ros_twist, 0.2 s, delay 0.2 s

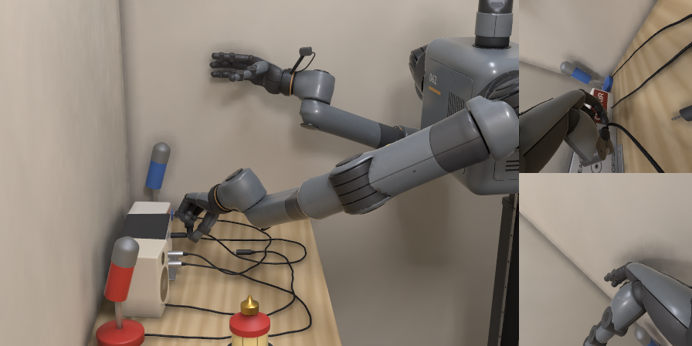R 494 -430 392, 97 24 3, 23 -96 16, 96, tips 17 -13 122, 29 106 124, 6 107 125, -18 107 121. L 606 -277 45, 54 -5 -84, -23 95 -21, 1, tips 17 -34 107, 25 -58 109, 6 -45 71, -13 -40 64. Camera 693 1315 735, -15 -93 -32, -99 16 0

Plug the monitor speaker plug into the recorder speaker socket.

right_twist: {linear: {x: 0.000, y: 0.000, z: 0.000}, angular: {x: 0.00, y: 0.00, z: 0.00}}
right_gripper: {position: 0.096}
right_thumb: {thumb_x: 0.000, thumb_y: 0.000, thumb_z: 0.000}
right_index: {index_x: 0.000, index_y: 0.000, index_z: 0.000}
right_middle: {middle_x: 0.000, middle_y: 0.000, middle_z: 0.000}
right_ring: {ring_x: 0.000, ring_y: 0.000, ring_z: 0.000}
left_twist: {linear: {x: -0.007, y: 0.000, z: 0.012}, angular: {x: 0.00, y: 0.00, z: 0.00}}
left_gripper: {position: 0.006}
left_thumb: {thumb_x: 0.000, thumb_y: 0.000, thumb_z: 0.000}
left_index: {index_x: 0.000, index_y: 0.000, index_z: 0.000}
left_middle: {middle_x: 0.000, middle_y: 0.000, middle_z: 0.000}
left_ring: {ring_x: 0.000, ring_y: 0.000, ring_z: 0.000}
